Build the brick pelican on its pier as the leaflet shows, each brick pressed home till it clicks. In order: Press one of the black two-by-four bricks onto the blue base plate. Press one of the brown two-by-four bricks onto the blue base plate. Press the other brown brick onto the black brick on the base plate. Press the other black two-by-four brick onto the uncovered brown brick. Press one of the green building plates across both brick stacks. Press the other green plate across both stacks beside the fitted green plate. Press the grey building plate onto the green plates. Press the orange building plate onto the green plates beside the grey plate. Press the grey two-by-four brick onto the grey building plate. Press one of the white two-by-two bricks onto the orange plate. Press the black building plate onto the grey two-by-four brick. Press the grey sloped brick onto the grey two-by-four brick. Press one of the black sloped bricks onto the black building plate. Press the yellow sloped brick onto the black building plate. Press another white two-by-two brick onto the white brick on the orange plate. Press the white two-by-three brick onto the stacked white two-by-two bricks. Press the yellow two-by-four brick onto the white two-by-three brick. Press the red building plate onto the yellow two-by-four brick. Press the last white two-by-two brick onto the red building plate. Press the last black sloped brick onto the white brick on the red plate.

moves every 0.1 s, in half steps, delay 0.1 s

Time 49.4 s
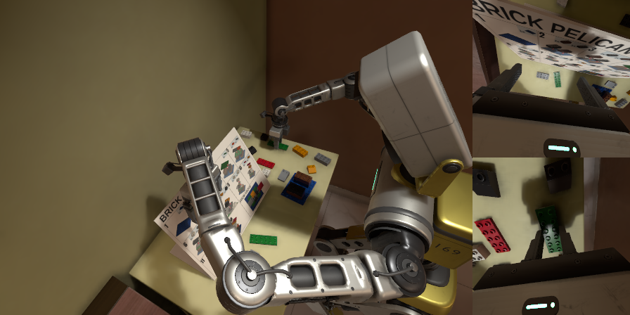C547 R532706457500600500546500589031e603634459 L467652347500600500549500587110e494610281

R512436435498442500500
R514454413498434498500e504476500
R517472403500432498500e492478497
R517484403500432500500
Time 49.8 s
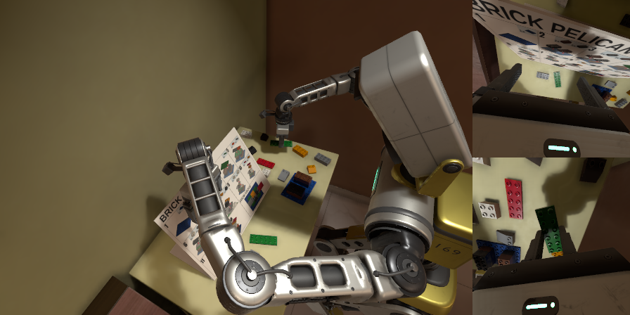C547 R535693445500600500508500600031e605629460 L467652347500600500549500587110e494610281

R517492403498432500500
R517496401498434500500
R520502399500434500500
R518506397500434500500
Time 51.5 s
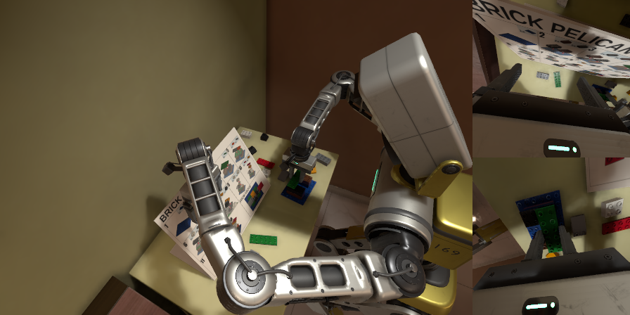C547 R543696399500600500418500557031e588630454 L467652347500600500549500587110e494610281

hold
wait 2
R500510500
R500516500
R500524500
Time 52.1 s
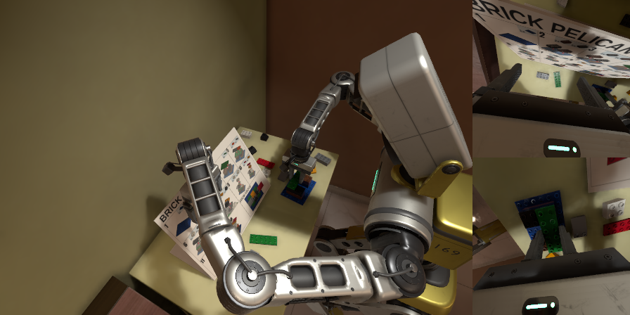C547 R543697399500600500418500557031e588631454 L467652347500600500549500587110e494610281

R500526500500500498500
R500530500500500496500
R502534500
R502534502498500500500
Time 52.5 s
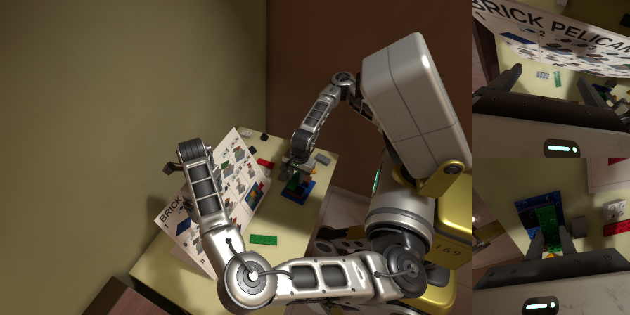C547 R543698399500600500418500557031e587631454 L467652347500600500550500587110e494610281

R504530500498500504500e506506503
R504518502e504500502
R502504502500500498500
R502500502
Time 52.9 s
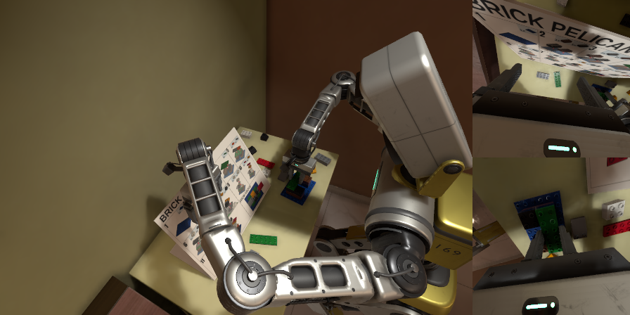C547 R543698399498600500418499557031e588630454 L467652347500600500549500587110e494610281

R502500500
hold
R502502500500500498500
R500502500500500498510
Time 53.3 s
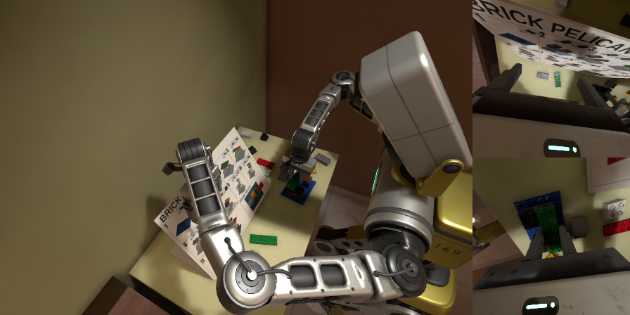C547 R543698399499600500418499557031e588630454 L467652347500600500549500587110e494610281

R502502500500500498509
hold
R500500500
R498496500 L502502500500498500500
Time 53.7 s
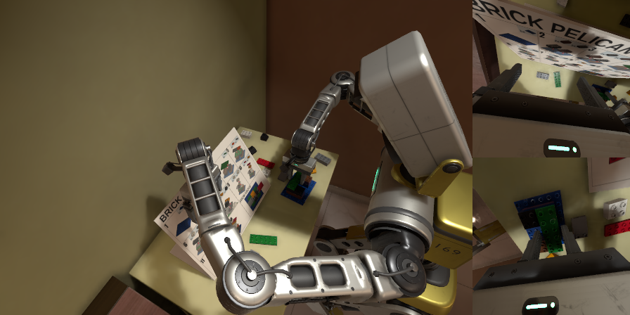C547 R543698399500600500418500557040e588630454 L467652347500600500549500587110e494610281

R498486500 L512512499500488500500
R502472504 L522524498500476500500
R512460519 L532534497500464500500
R525452537 L538540498500456500500
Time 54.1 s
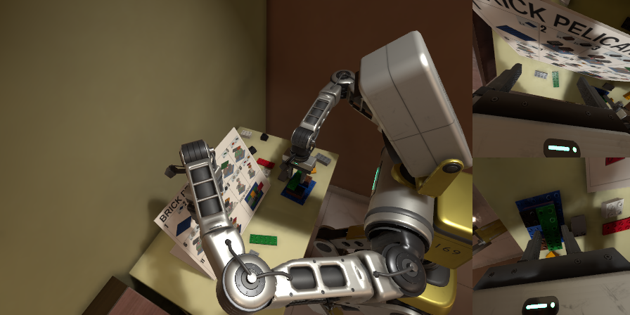C547 R543695399500600500418500557040e588629455 L469655347500600500542500591110e494611280

R537450558 L545544496500446500500
R547448575 L547548496500440500500
R554452584 L547548496500436500500
R554456586 L547548496500434498500e501506488
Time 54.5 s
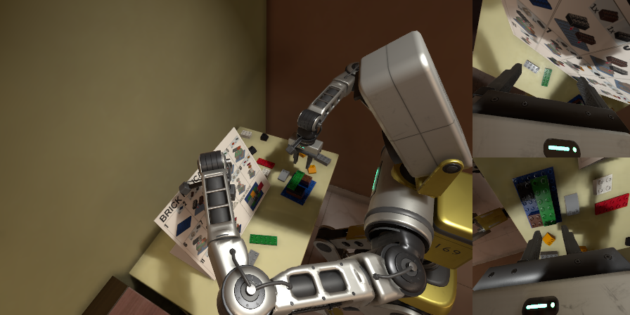C547 R550685411500600500418500557040e604625459 L478664346499600500505500600110e494613276

R556462588 L545548496500434498500
R556466590 L542548498500434500500
R558472592 L542550498500434500500
R556478592 L543548496500434500500
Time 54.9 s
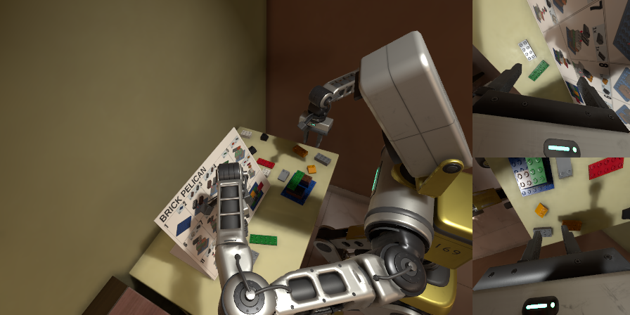C547 R562676429499600499418500557040e627625461 L487674345500600500459500591110e494615274

R552490583 L543548496500434500500
R545498573 L542552498500436500500e498508504
R533504553 L542554498502436500500
R521504532 L543554496500436500500
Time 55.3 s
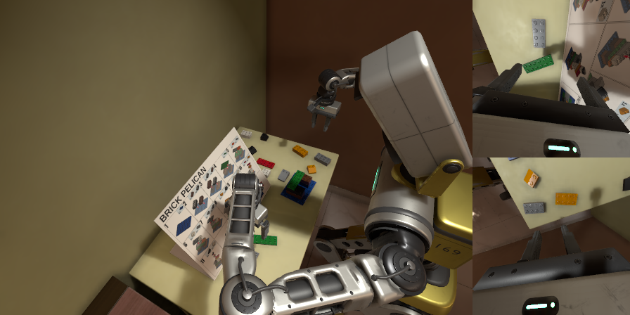C547 R573673447500600499418500557040e644628457 L496685345500600500421500562110e493618274

R511502515 L539552496500442500500
L532548497500450500500
L524538498500464500500
L516526500500476500500
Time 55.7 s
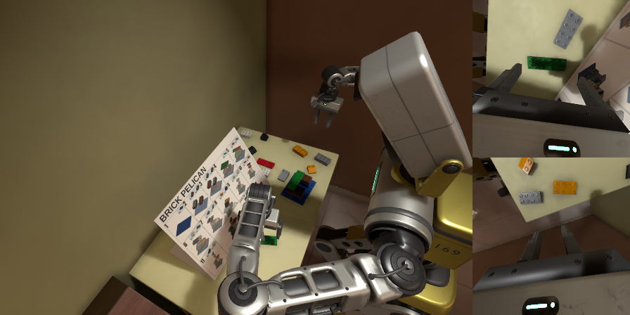C547 R576674452500600500418500557040e647629456 L505696344500600500403500524110e492622276

L508514501
hold
L500500500
hold
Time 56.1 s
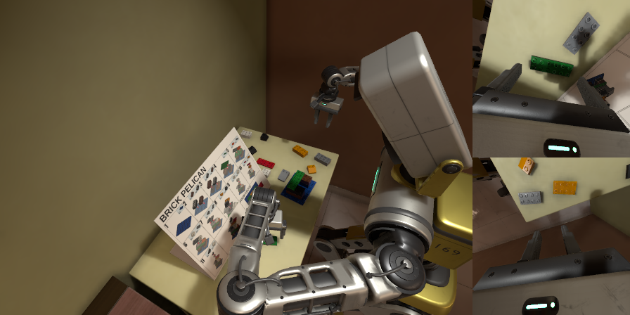C547 R576674451500600500418500557040e647629456 L507700344500600500401500514110e492624277

L500502500
L498516498
L498530498
L498536500500498498500
L500534500
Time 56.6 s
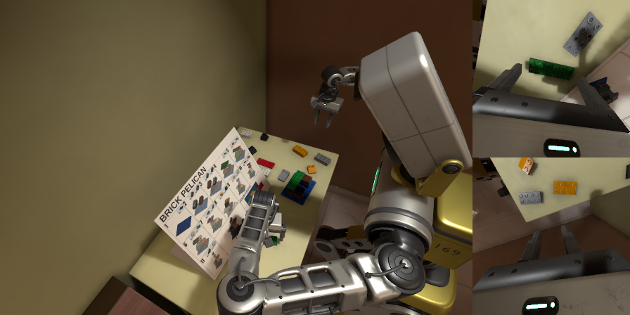C547 R576674451500600500418500557040e647629456 L507704344500600500401500514110e491625277

L500526498
L500518500
L498510500
L500504500
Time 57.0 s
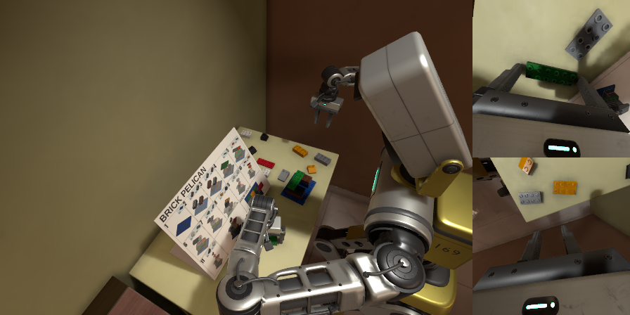C547 R576674451500600500418500557040e647629456 L507709344501600500401501513110e491628278

hold
L500500500502500500460
L500500500500500500460
L500500500500500500460
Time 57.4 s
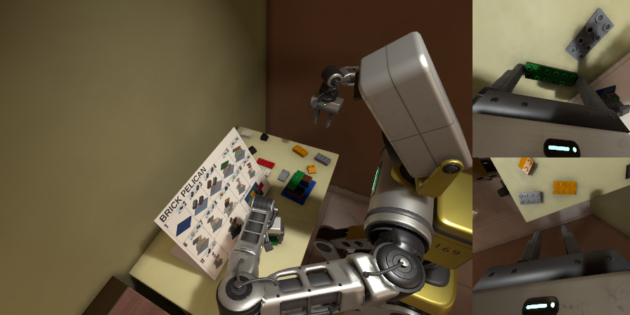C547 R576674451500600500418500557040e647629456 L506709344500600500401500513095e491629278

L500500500500502500490
L500500500500500500490
L500500500500500500490
hold
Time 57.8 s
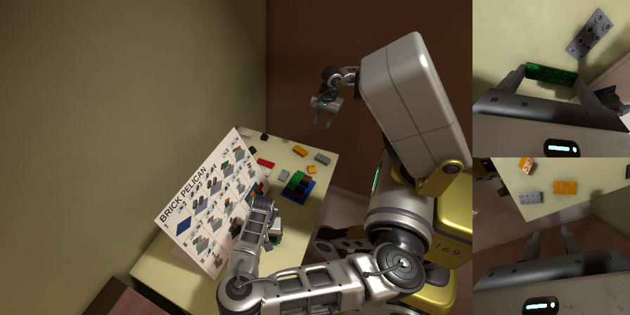C547 R576674451500600500418500557040e647629456 L506709344500600500401500513094e491629278

hold
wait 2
L500488500500498500500
L502472502500494500500e502480502
L509448511500486500500
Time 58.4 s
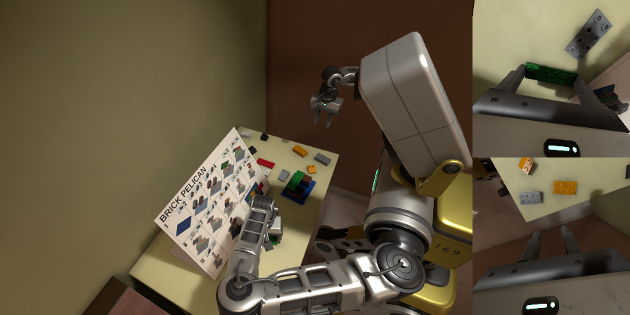C547 R576674451500600500418500557040e647629456 L506707344500600500401500512094e491629278

L518434522500476500500
L534432541500466500500
L551444557500460500500
L562460570498456500500
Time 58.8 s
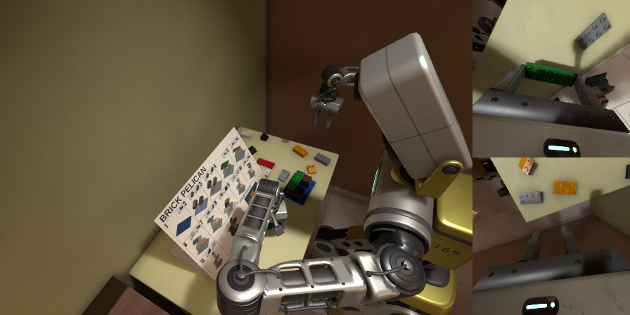C547 R576674451500600500418500557040e647630456 L512694350500600500400500493094e491622281

L565474575500454500500
L567486579500452500500e510486601
L567492579500452500500e518486602
L569498579500452498500e527492601
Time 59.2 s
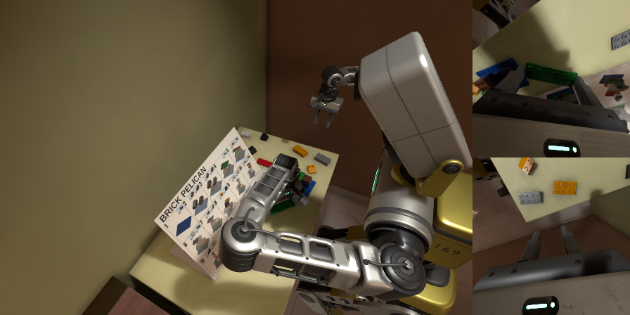C547 R576674451500600500418500557040e647629456 L525689366500600499408500460094e492618302

L567502579502452500500
L567504579502454500500
L567504577502458500500
L560508568500464500500
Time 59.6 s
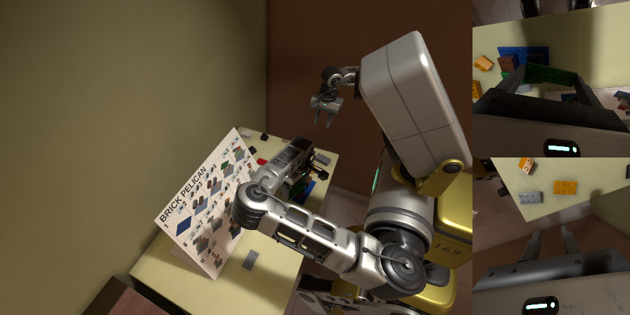C547 R576674451500600500418500557040e647629456 L540690383500600500427500431094e499617323

L549512557500472500500
L532514539502480500500
L518514522502488500500
hold
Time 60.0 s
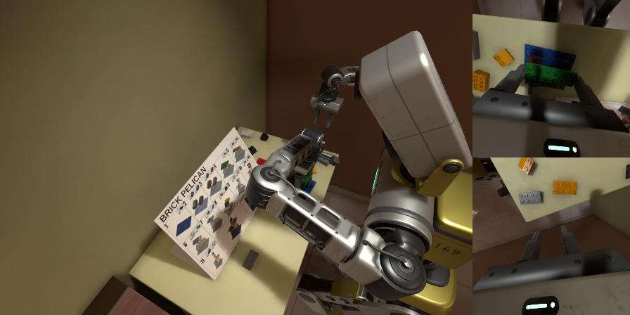C547 R576674452500600500418500557040e647629456 L549692394500600500441500419094e507619337

hold
L500500500
hold
hold
L500506500
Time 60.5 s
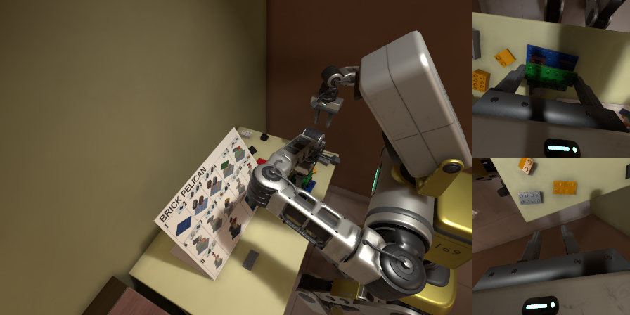C547 R576674451500600500418500557040e647629456 L549693394500600500442500418094e508620338

L502512498500500498500
L502516498
L500514500
L500510500
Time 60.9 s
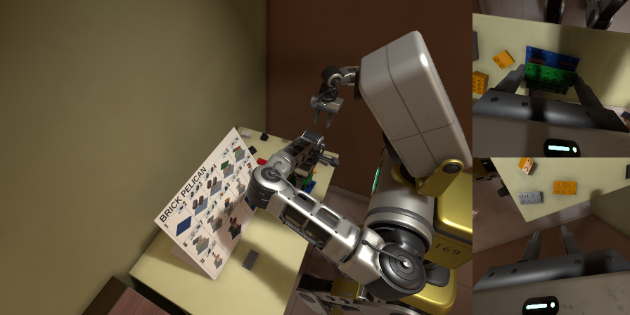C547 R576674451500600500418500557040e647629456 L550695394501600500442501418094e508621338

L498506502
L498506500
L500506500
hold
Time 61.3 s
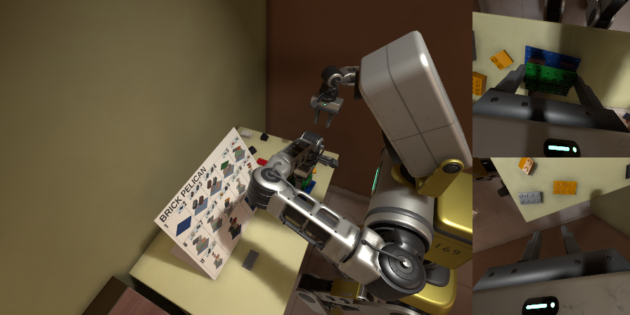C547 R576674451500600500418500557040e647629456 L549697394501600500442501418094e508622338

L500502500
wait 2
L500510500
L500516500
L500522500
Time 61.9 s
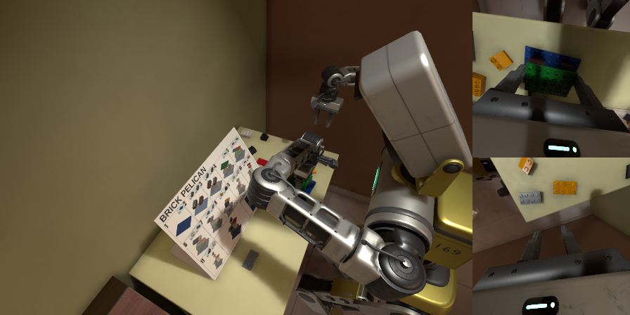C547 R576674451500600500418500557040e647629456 L550698394501600500442501418094e508623338

L500526500500500498500
L500530500500500496500
L500532500
R498502502 L500532500498500500500
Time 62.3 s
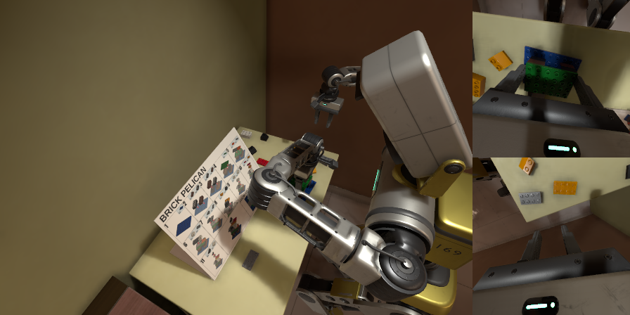C547 R576674451500600500418500557040e647629456 L550698394501600500442501418095e508623338

L500530500498500504500
L500516498
L498502498500500500500
L498498498500500498500
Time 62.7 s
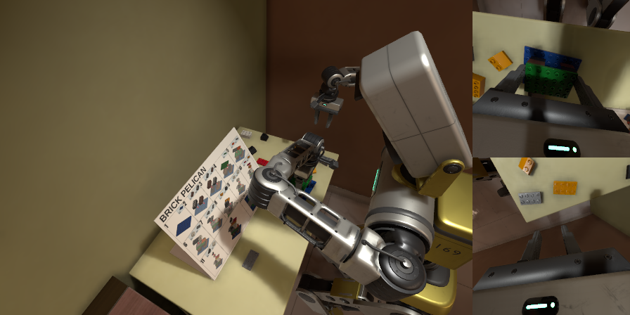C547 R576674451500600500418500557040e647629456 L550698394500600500442500418094e509623339

hold
hold
hold
L502500500500500500510
L500500500500500500509
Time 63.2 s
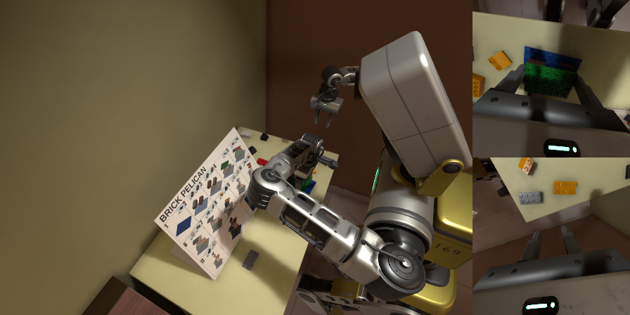C547 R576674451500600500418500557040e647629456 L549698394501600500442500418094e508623338

L500500500
hold
L500498500
L500488500
L498476498500502500500
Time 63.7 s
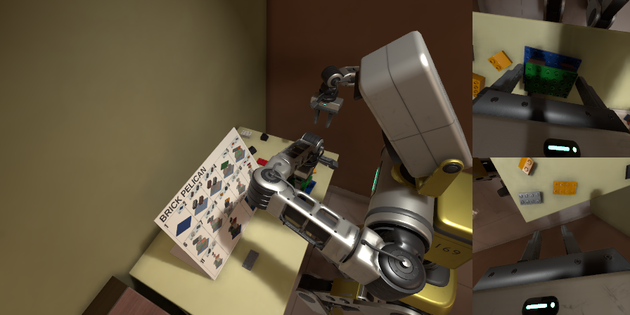C547 R576674451500600500418500557040e647629456 L550698394501600500442500418103e508623338

L487472487500508500500
L475476469500518500460
L457484448500530500460
L441492428500542500460
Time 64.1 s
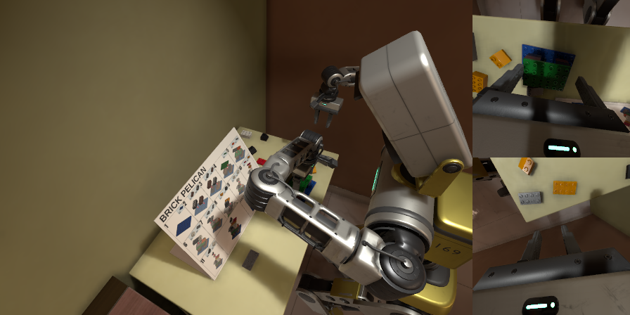C547 R576674451500600500418500557040e647629456 L547693391501600500437501422101e506620334

L432500417498550500475
L430504415498554500500
L430506415500558500500
L430508413500560500500e472500395
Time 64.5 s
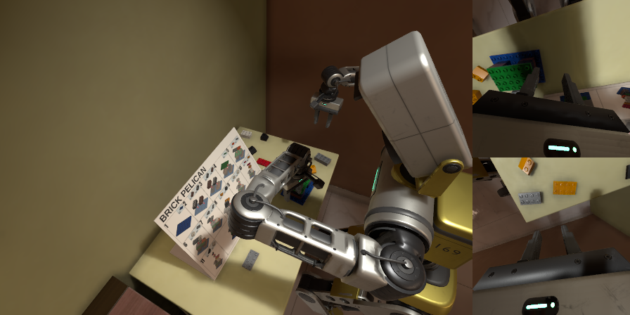C547 R576674451500600500418500557040e647629456 L534692375501600500414501448045e496619316

L430510413500560500500e480502392
L430512415500560500500e488506390
L430514415500560502500e496508391
L430514415500560502500e506508394
